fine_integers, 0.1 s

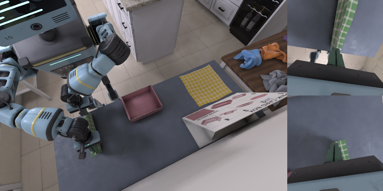R 633 -41 85, 31 -12 -94, 0 -99 12, 2. L 403 -42 82, 9 -11 -99, -1 -99 11, 2. Base. Camera 809 214 819, -43 13 -89, 41 91 -6
63301,-4117,8518,29824,269,4661,196,40289,-4232,8185,30309,-104,1333,197,0,0,0

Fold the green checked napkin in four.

63318,-2406,6822,29511,323,4652,76,40283,-2386,6543,29961,-60,1314,0,6,5,1
